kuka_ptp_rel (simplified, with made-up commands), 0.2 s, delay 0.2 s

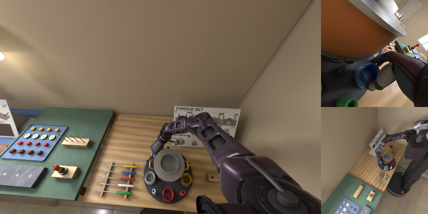R joints 59 22 -122 51 -32 45 59, 412 -95 66, 0 0 -100, -42 91 0, 50, tips 13 7 105, 20 71 105, 5 69 105, -8 35 50, -18 34 45. Torso joints 902. Base. Head -17 47. Camera 128 -26 822, 65 -20 -73, -29 -96 0

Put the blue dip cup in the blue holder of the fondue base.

PTP_REL {A1 -1.98, A2 -1.36, A3 0.81, A4 -3.46, A5 0.27, A6 0.54, A7 -1.71}
GRIP(34.5)
SET_thumb({thumb_x 0.0, thumb_y 2.0, thumb_z 0.0})
SET_index({index_x -0.2, index_y -1.7, index_z 0.1})
SET_ring({ring_x 0.1, ring_y 0.0, ring_z -1.4})
SET_little({little_x -0.2, little_y 0.0, little_z -1.0})
